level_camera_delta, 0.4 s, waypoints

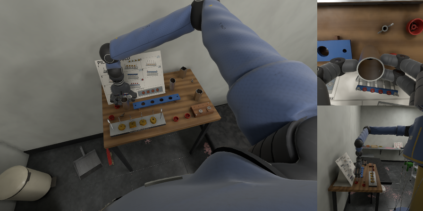R -223 725 562, 0 100 1, -99 0 -17, 36, tips 0 -32 158, 15 28 160, -15 27 160. Head -22 53. Camera 787, 0 81 59, 100 0 0

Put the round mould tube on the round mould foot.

R500495499499500501486t500509497i500492498m500493497
